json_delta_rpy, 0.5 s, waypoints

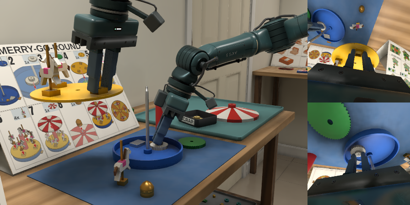R 503 -12 31, 31 26 -92, -64 77 0, 15. L 479 201 199, 25 -1 -97, 2 100 0, 22. Base. Camera 56 610 293, 58 -79 -22, -81 -59 -1

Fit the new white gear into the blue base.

{"right": {"position": {"x": -0.4, "y": -1.4, "z": 2.9}, "rotation": {"roll": 0.2, "pitch": 0.1, "yaw": -0.9}, "grip": 0.25}, "left": {"position": {"x": 0.0, "y": -0.4, "z": 0.8}, "rotation": {"roll": 0.1, "pitch": 0.5, "yaw": 0.7}, "grip": 0.00}, "base": {"forward": -0.4, "left": -0.3, "turn_left": 0.0}}
